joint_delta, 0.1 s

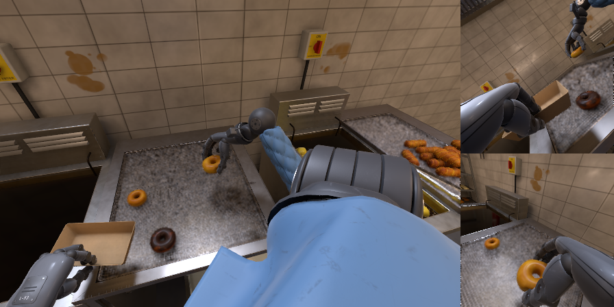R joints -8 30 44 122 54 -88 19, 373 -479 170, 17 39 -91, 92 -40 0, 57, tips 17 6 124, 27 80 125, 6 79 125, -13 40 65. L joints 26 15 -49 110 29 -43 3, 445 -85 135, 28 -44 -85, -49 70 -52, 0, tips 17 -39 124, 24 -53 125, 6 -55 125, -14 -43 56. Torso joints 458. Camera 75 -76 611, 39 -67 -63, -86 -50 0

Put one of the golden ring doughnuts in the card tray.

R524503445553495477547485t501503500i500499500m500499500r500500501 Lt503488496i499507498m500503499r500500500
